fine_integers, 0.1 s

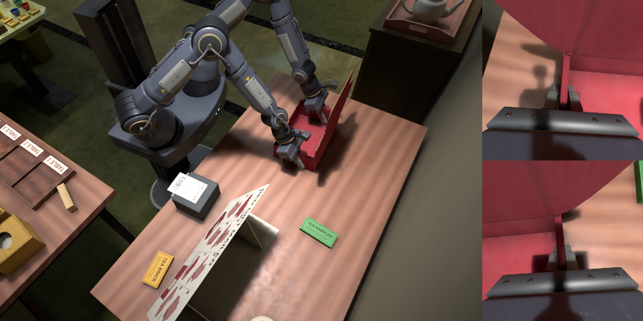R 557 -12 24, 51 -2 -86, -5 -100 0, 10. L 566 227 23, 50 -2 -87, -4 -100 0, 18. Base. Camera 688 -623 955, -30 47 -83, 89 45 -7
55738,-1172,2362,30194,-762,8281,1017,56573,22746,2262,30235,-551,8077,1803,0,0,0

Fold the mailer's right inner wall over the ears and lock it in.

55709,-1335,257,30114,-857,8413,2401,56491,22784,1374,30155,-545,8338,1803,-15,8,0
